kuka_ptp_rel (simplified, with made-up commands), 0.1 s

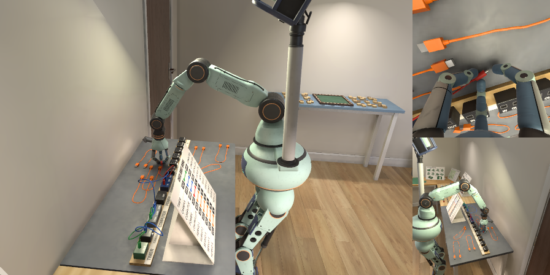R joints 7 57 87 -13 32 140, 538 -105 20, -2 -13 -99, -72 -69 11, 26, tips 0 -15 147, 28 16 147, -13 7 146. Torso joints 313. Base. Camera 201 1372 843, 6 -91 -41, -100 -8 4

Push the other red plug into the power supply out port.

PTP_REL {A1 -0.05, A2 0.08, A3 -0.31, A4 0.07, A5 0.23, A6 -0.03}
GRIP(25.5)
